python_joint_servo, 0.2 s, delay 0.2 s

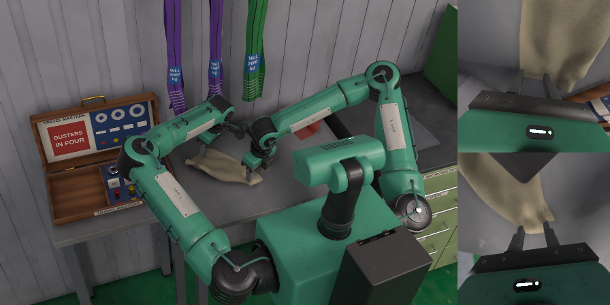R joints 118 20 -115 113 -78 65 65, 500 -20 30, 12 5 -99, 37 -93 0, 41. L joints 106 19 -108 85 93 -80 -83, 672 77 24, 18 13 -97, -54 84 1, 41. Torso joints 461. Base. Camera -528 554 1282, 65 -30 -70, -40 -92 3
right.servo_j([2.058, 0.352, -1.999, 1.977, -1.358, 1.129, 1.128])
right.gripper.move(0.041)
left.servo_j([1.843, 0.333, -1.891, 1.486, 1.620, -1.402, -1.443])
left.gripper.move(0.041)
torso.move(0.461)
base.move(0.000, 0.000, 0.000)

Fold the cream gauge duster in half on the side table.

right.servo_j([2.051, 0.348, -2.007, 1.983, -1.379, 1.118, 1.142])
left.servo_j([1.839, 0.332, -1.893, 1.488, 1.614, -1.398, -1.439])
